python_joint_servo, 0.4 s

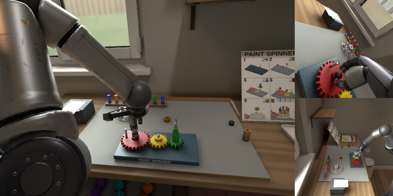R joints 146 -10 -53 140 107 -51 -124, 349 -333 78, 0 0 -100, 99 -12 0, 27, tips 12 19 104, 20 59 105, 6 59 105, -8 34 55. Torso joints 694. Base. Camera -146 -245 435, 87 -25 -43, -30 -95 -6
arm.servo_j([2.540, -0.183, -0.921, 2.437, 1.871, -0.891, -2.164])
arm.gripper.move(0.027)
arm.move_thumb(0.012, 0.019, 0.104)
arm.move_index(0.020, 0.059, 0.105)
arm.move_middle(0.006, 0.059, 0.105)
arm.move_ring(-0.008, 0.034, 0.055)
torso.move(0.694)
base.move(0.000, 0.000, 0.000)

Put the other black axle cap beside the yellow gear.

arm.servo_j([2.574, -0.178, -0.979, 2.396, 1.767, -0.878, -2.066])
arm.gripper.move(0.031)
arm.move_thumb(0.012, 0.018, 0.105)
arm.move_index(0.020, 0.062, 0.105)
arm.move_middle(0.006, 0.061, 0.105)
